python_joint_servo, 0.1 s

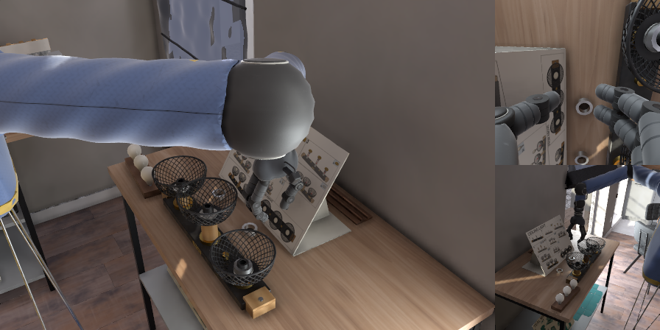R joints 99 51 -114 110 -70 2 -29, 697 -314 135, -1 6 -100, -100 6 1, 45, tips 0 -34 176, 15 32 178, -15 33 178. Torso joints 828. Base. Camera 179 -1085 877, 42 72 -55, 86 -51 -2
arm.servo_j([1.723, 0.897, -1.983, 1.923, -1.219, 0.026, -0.509])
arm.gripper.move(0.045)
arm.move_thumb(0.000, -0.034, 0.176)
arm.move_index(0.015, 0.032, 0.178)
arm.move_middle(-0.015, 0.033, 0.178)
torso.move(0.828)
base.move(0.000, 0.000, 0.000)

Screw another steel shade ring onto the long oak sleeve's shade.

arm.servo_j([1.706, 0.829, -2.014, 1.886, -1.173, 0.045, -0.874])
arm.move_index(0.015, 0.033, 0.178)
torso.move(0.830)
